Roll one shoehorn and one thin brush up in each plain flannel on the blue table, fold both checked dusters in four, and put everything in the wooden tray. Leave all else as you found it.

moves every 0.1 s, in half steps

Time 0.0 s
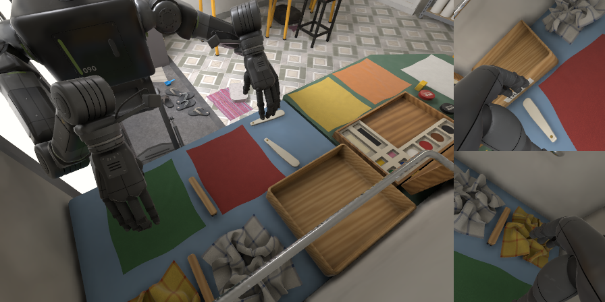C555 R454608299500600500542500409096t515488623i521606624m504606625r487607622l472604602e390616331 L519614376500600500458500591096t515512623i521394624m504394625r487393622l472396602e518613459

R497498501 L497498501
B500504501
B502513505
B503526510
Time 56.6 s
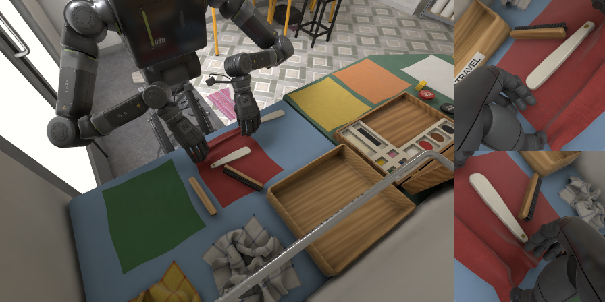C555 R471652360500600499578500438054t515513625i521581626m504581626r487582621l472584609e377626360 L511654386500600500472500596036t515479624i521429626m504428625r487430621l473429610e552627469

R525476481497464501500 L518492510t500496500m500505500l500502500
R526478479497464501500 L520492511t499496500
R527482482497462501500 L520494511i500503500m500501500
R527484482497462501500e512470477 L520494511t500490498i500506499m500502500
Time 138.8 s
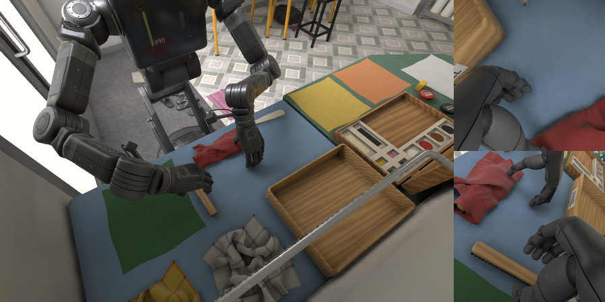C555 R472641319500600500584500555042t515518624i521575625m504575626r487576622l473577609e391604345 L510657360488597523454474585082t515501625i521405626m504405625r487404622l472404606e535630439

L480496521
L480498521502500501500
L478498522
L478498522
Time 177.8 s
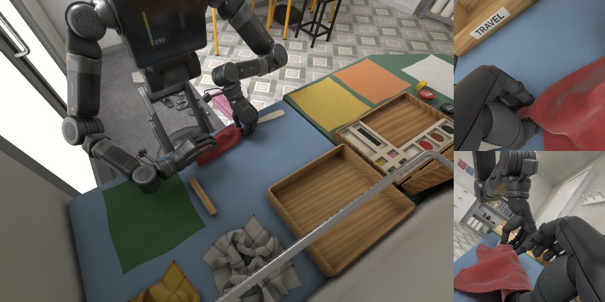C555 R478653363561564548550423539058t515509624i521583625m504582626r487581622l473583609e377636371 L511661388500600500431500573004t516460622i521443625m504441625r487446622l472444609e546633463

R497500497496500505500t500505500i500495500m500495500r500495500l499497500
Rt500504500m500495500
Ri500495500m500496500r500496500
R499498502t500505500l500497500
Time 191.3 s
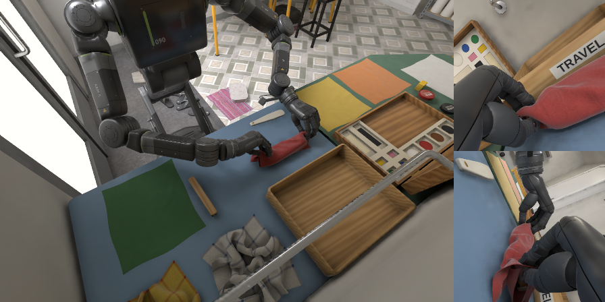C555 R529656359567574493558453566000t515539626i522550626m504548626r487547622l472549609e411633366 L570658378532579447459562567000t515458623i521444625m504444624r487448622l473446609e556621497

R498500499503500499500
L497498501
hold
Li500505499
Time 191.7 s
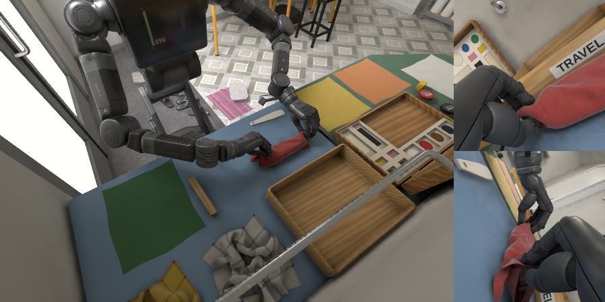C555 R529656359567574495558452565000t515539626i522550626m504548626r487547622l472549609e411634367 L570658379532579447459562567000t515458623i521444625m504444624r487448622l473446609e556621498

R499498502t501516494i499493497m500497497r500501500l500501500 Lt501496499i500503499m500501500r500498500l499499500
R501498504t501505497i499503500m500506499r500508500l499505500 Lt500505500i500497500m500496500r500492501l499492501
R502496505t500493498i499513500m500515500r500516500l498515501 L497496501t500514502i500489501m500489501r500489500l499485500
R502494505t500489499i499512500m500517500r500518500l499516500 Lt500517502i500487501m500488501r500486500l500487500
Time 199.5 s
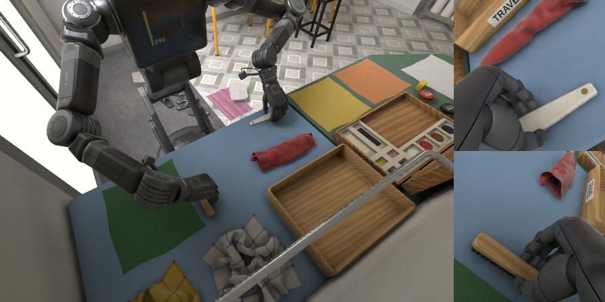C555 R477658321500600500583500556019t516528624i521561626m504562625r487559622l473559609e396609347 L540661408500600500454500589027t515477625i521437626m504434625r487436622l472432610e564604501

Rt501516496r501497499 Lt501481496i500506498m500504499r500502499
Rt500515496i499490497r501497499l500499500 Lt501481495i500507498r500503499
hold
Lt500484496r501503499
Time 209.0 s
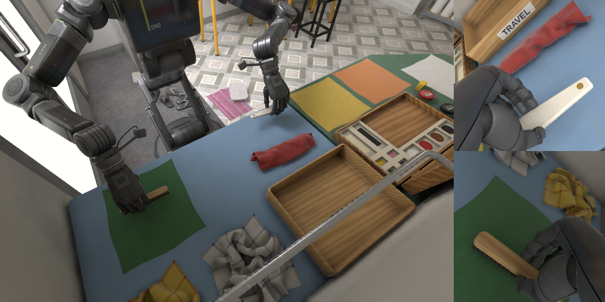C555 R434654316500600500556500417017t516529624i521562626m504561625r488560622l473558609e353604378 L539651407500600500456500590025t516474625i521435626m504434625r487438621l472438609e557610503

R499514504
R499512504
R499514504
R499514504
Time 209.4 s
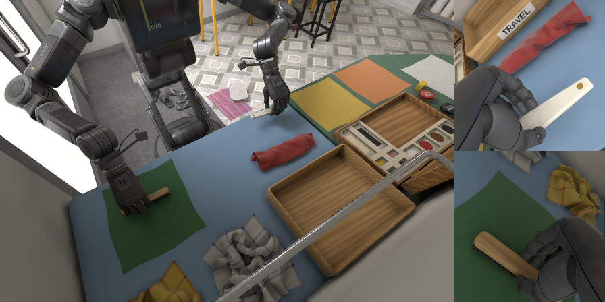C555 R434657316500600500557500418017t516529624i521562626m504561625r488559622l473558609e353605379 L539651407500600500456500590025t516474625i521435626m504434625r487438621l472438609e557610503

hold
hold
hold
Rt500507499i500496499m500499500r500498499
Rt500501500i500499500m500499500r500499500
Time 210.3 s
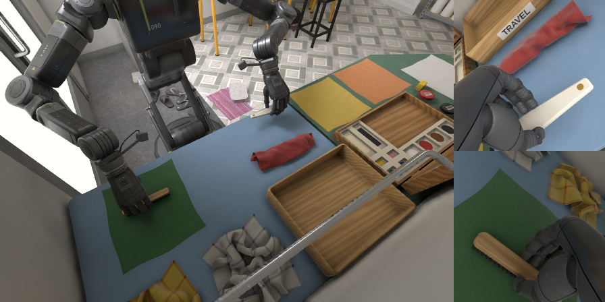C555 R434658316500600500557500417022t516527625i521564626m504563625r488562622l473560609e353606379 L539651407500600500456500590025t515474624i521435625m504434625r487437621l472438609e557610503

Rt499492500i500510500m500509500r500512500l501509500
Rt499487500i500514499m500514500r500512500l499515501
Ri500513499m500513500r500515499l500514501
Rt500494500l500512500
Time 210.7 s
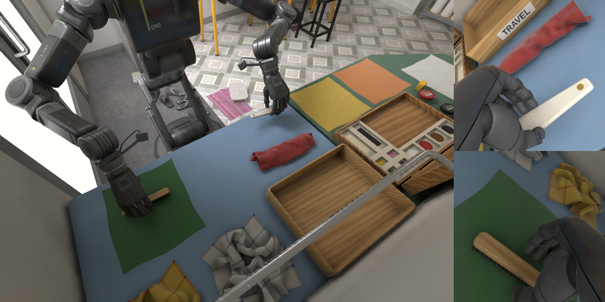C555 R434658316500600500557500417048t515515625i521578625m504577625r488576622l473575610e353606379 L539651407500600500456500590025t515474624i521435625m504434625r487437621l472438609e557610503

Rl500508499
Rm500501500r500502500
Rm500501500
hold
Ri500499500
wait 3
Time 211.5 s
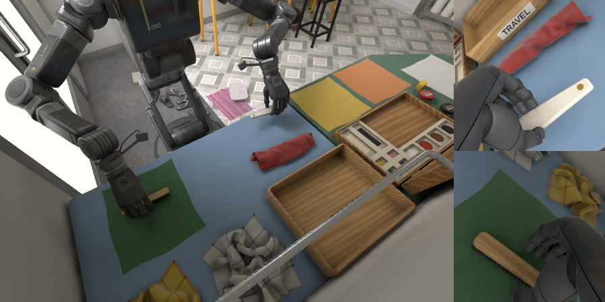C555 R434658316500600500557500417050t515514625i521579625m504579625r487580621l473582609e353606379 L539651407500600500456500590025t515474624i521435625m504434625r487437621l472438609e557610503

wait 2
R505492504t500494500i500506500m500505500r500505500l500506500
R513488506t500489500i500511500m500511500r500511500l500511499
R522488510t500484500i500516500m500516500r500515500l500514497
R528492512t500482500i500517500m500518500r500517500l500513495
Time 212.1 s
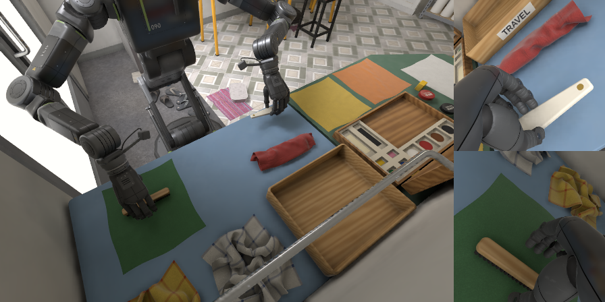C555 R436656317500600500556500417070t515505625i521589625m504589625r487590622l473592608e355606378 L539651407500600500456500590025t515474624i521435625m504434625r487437621l472438609e557610503

R529494514500502500500t500483498i500516499m500517500r500513500l500511495
R529494514500504500500r500508500
R531496515500504500500r500507500l499506497
R532496513500504500500
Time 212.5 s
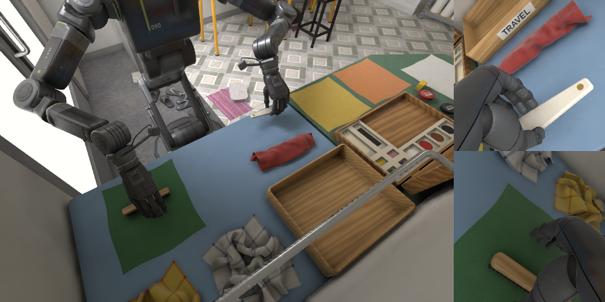C555 R442656320500600500555500416096t515489623i521605624m504606625r487604622l472603603e359608377 L539651407500600500456500590025t515474624i521435625m504434625r487437621l472438609e557610503

R530496512e522502491
R530496512498502499500
R530500512
R529502514500502500500
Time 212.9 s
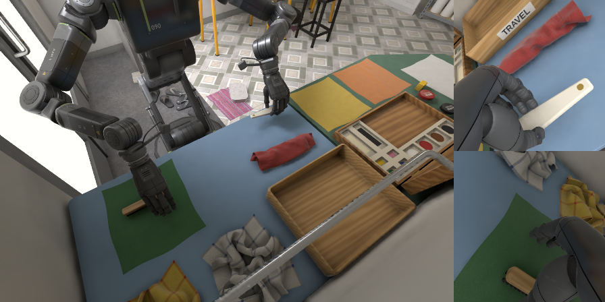C555 R449656322500600500553500415096t515488623i521605624m504606625r487607622l472605602e363609376 L539651407500600500456500590025t515474624i521435625m504434625r487437621l472438609e557610503

R528504512
R530504512
R526506509
R524506510500502500500
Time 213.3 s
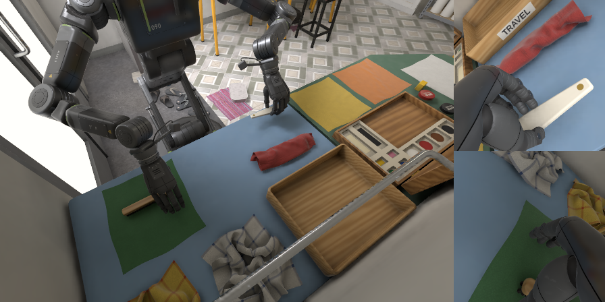C555 R455657324500600500553500415096t515488623i521605624m504606625r487607622l472605602e368611375 L539651407500600500456500590025t515474624i521435625m504434625r487437621l472438609e557610503

R518504508
R513502506
R505500504
hold
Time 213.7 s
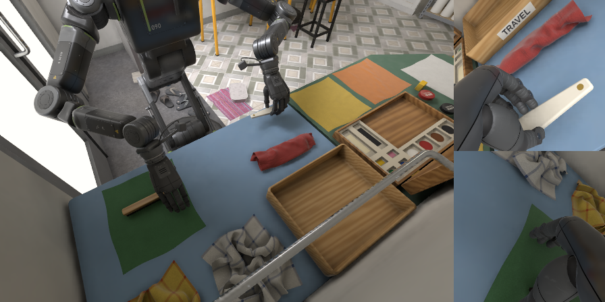C555 R458658325500600500552500415096t515488623i521605624m504606625r487607622l472605602e371612375 L539651407500600500456500590025t515474624i521435625m504434625r487437621l472438609e557610503

hold
hold
hold
hold
hold
hold
R500498500
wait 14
Lt501484496i500507499m501506498r501501500
hold
hold
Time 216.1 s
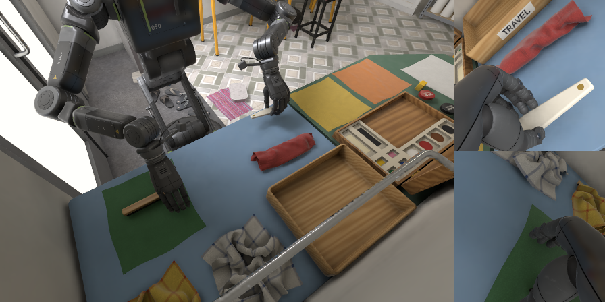C555 R458658325500600500552500415096t515488623i521605624m504606625r487607622l472605602e371612375 L539651407500600500456500590025t515474624i521435626m505434625r488437622l472438609e557610503

hold
Li499508498
hold
hold
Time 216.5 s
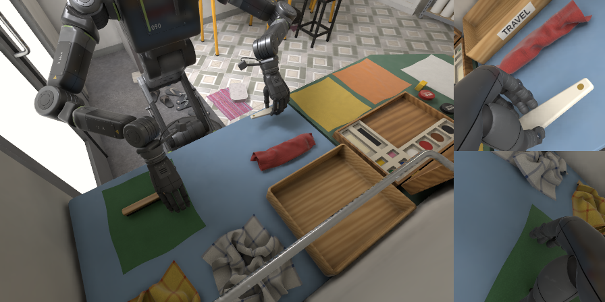C555 R458658325500600500552500415096t515488623i521605624m504606625r487607622l472605602e371612375 L539651407500600500456500590025t515474624i520435626m505434625r488437622l472438609e557610503

R499504502498500499500
R499512502
R499516504496500499500
R497516501
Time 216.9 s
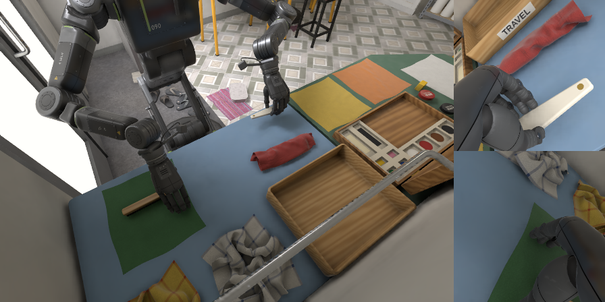C555 R458661325500600499552499415096t515488623i521605624m504606625r487607622l472605602e371613376 L539651407500600500456500590025t515474624i520435626m505434625r488437622l472438609e557610503

hold
hold
R499500502
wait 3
R506500508
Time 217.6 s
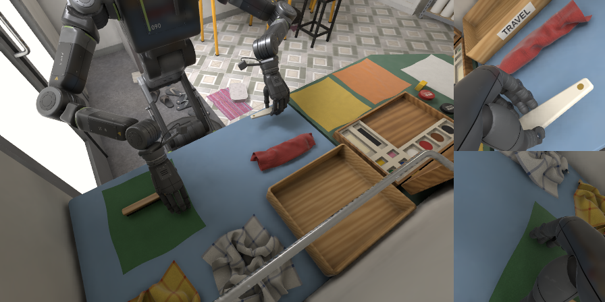C555 R458662325501600498552498414096t515488623i521605624m504606625r487607622l472605602e371614376 L539651407500600500456500590025t515474624i520435626m505434625r488437622l472438609e557610503

R514500515
R523500525
R528500529
R529500531
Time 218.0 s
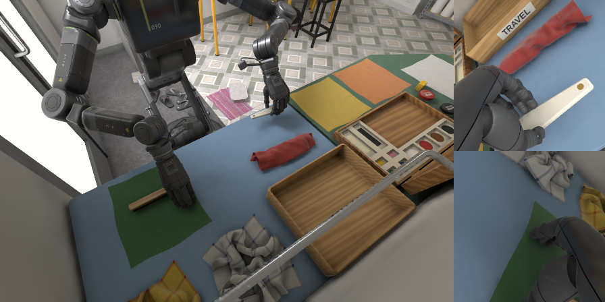C555 R463662330501600498552498415096t515488623i521605624m504607625r487607622l472605602e374615377 L539651407500600500456500590025t515474624i520435626m505434625r488437622l472438609e557610503

R529500531
R530500529t501501500e520504498
R530500529
R526500528t501502500
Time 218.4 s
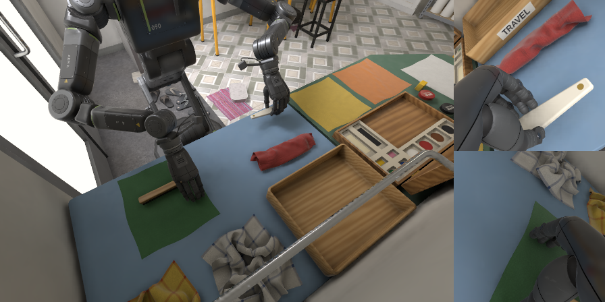C555 R469662336501600498552498415096t515488623i521605624m504607625r487607622l472605602e378616376 L539651407500600500456500590025t515474624i520435626m505434625r488437622l472438609e557610503

R524500527t502502500
R520500522501500498500t502503500
R514500515
hold
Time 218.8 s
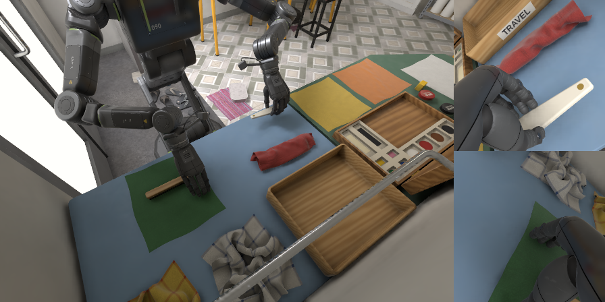C555 R473662339501600498552498415096t516491623i521605624m504607625r487607622l472605602e381618377 L539651407500600500456500590025t515474624i520435626m505434625r488437622l472438609e557610503

hold
Rm500499500
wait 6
Rt500501501m500498501 Lt501485496i500509497
hold
hold
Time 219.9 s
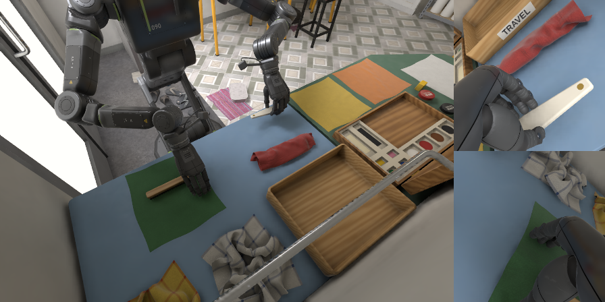C555 R473662339501600498552498415096t516492623i521605624m504606626r487607622l472605602e381618377 L539651407500600500456500590025t515474624i521435626m505434625r488438622l472438609e557610503

hold
R497500501
hold
Rm501499500
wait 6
Rm500500499
hold
hold
hold
Rm500501501
hold
Rt501500500
R497500501
Rm499500500
hold
hold
hold
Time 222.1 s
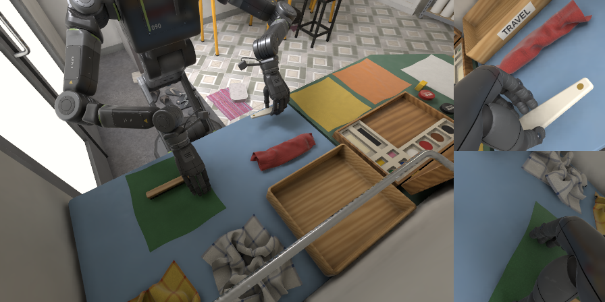C555 R473662340501600498552498415096t515492623i521605624m504607625r487607622l472605602e381618377 L539651407500600500456500590025t515474624i521435626m505434625r488438622l472438609e557610503

R504500508m500499500
R511500518
R518500527
R522500533500498500500
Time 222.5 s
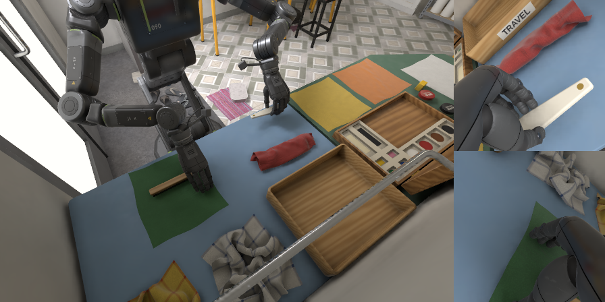C555 R476662343501600498552498415096t515492623i521605624m504606625r487607622l472605602e383619377 L539651407500600500456500590025t515474624i521435626m505434625r488438622l472438609e557610503

R526500536
R525500538
R525500538m501500500
R526500536
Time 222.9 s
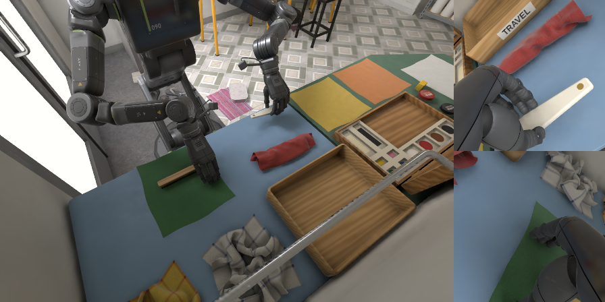C555 R481662351501600498553498415096t515492623i521605624m504606625r487607622l472605602e388621379 L539651407500600500456500590025t515474624i521435626m505434625r488438622l472438609e557610503

R526500536t502500500e524504504
R526500536
R526500536498498499500
R526500536
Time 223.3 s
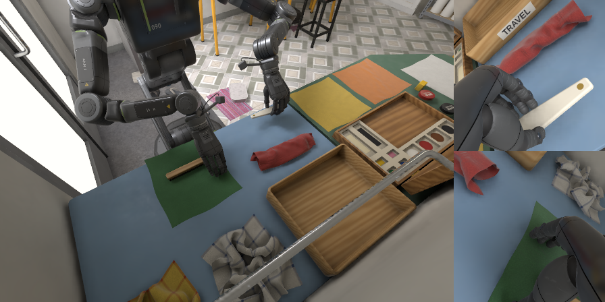C555 R486662357501600498553498415096t516492623i521605624m504607625r487607622l472605602e393622380 L539651407500600500456500590025t515474624i521435626m505434625r488438622l472438609e557610503

R525500538
R524500536
R522500533t501499500
R519500530
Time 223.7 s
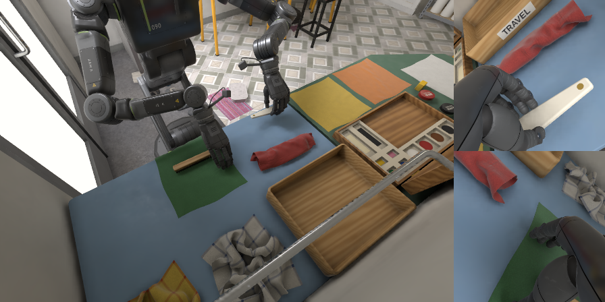C555 R491662364501600498554498416096t516492623i521605624m504606625r487607622l472605602e398624382 L539651407500600500456500590025t515474624i521435626m505434625r488438622l472438609e557610503

R515500524500500500500
R511500518
Rt500501500
R499500504m499500500
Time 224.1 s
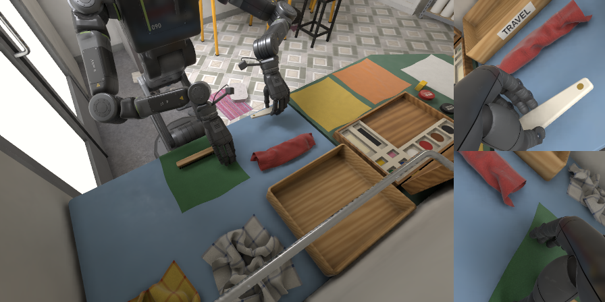C555 R494662368501600498554498416096t516491623i521605624m504606625r487607622l472605602e401624383 L540651407500600500456500590025t515474624i521435626m505434625r488438622l472438609e557610503

hold
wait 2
R498496499
R498476499t501500500
R494452500e499480485 Lt502485496i501508498m499506498r499500500
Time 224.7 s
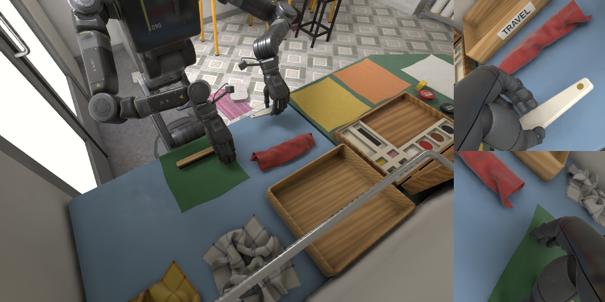C555 R494660368501600498554498416096t516492623i521605624m504607625r487607622l472605602e401624383 L540651407500600500456500590025t515474624i521435626m505434625r488438622l472438609e557610503

R479430495495498496500t500497500e482474477
R458422488491496495500t499496500e460474474 Li500508498m500505498r500502499
R438434483490494492500e436480478
R427452479486494491500e419484485
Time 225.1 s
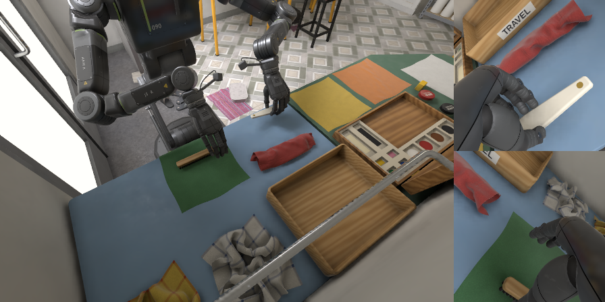C555 R487646365505600493556492417096t515488623i521605624m504607625r487607622l472605602e394619378 L540651407500600500456500590024t516474624i521435626m504434624r487439621l472438609e557610503

R422470480486494491500
R420480481486494491500
R415484482485492488500
R411486482485492488500
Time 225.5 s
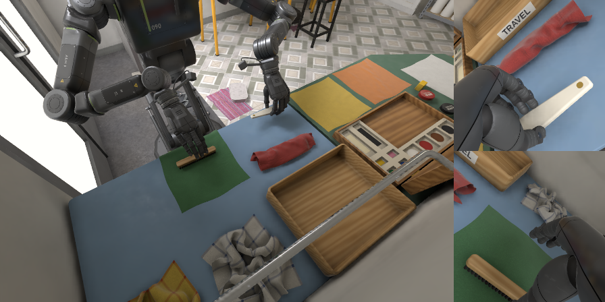C555 R469641360514597482559477422096t515488623i521605624m504607625r487607622l472605602e373617378 L539651407500600500456500590024t516474624i521435626m504434624r488439621l472438609e557610503

R407488483485492488500
R402492483485492488500e370454534
R406494485485494488500e374444539
R413496487487494489500
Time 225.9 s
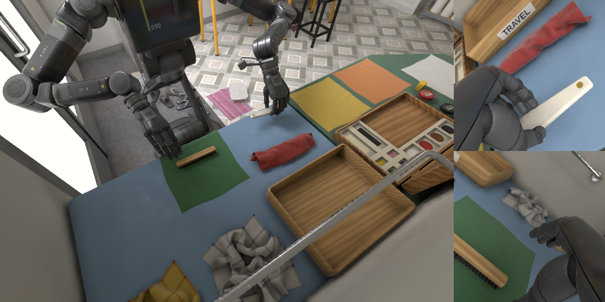C555 R449639356523593472560464429096t515488623i521605624m504607625r487607622l472605602e347608384 L539651407500600500456500590024t516474624i521435626m504434624r488439621l472438609e557610503

R429498491489494490500
R448498493492496493500 Lt500486496
R473498497
hold
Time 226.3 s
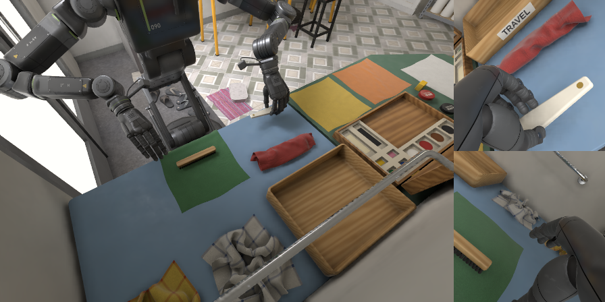C555 R440639354528591468560458432096t515488623i521605624m504607625r487607622l472605602e333599390 L539651407500600500456500590024t516474624i521435626m504434624r488439621l472438609e557610503

R500500500500500500500
hold
hold
Re501508503
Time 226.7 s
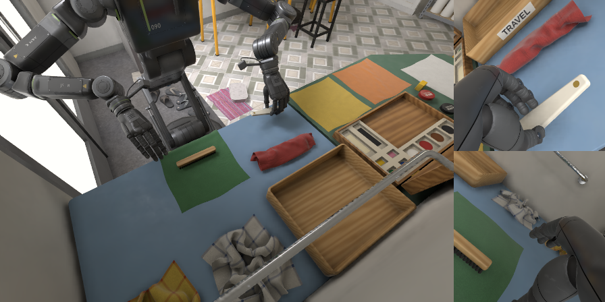C555 R440639354528591468560458432096t515488623i521605624m504607625r487607622l472605602e333599390 L539651407500600500456500590024t516473624i521435626m504435624r488439621l472438609e557610503

Re500526513
Re502540520
Re502548526
Re505552529
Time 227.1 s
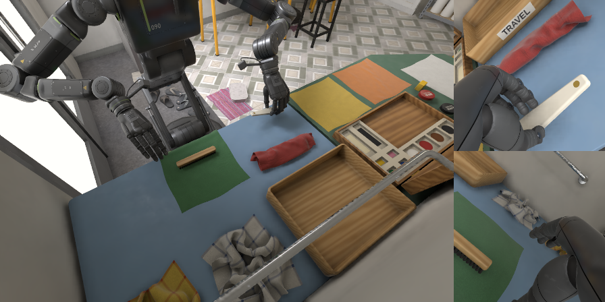C555 R440639354528591469560458432096t515488623i521605624m504607625r487607622l472605602e333606394 L539651407500600500456500590023t516473624i521435626m504435624r488439621l472438609e557610503

Re508556532
Re514560534
Re517564537
Re524568542
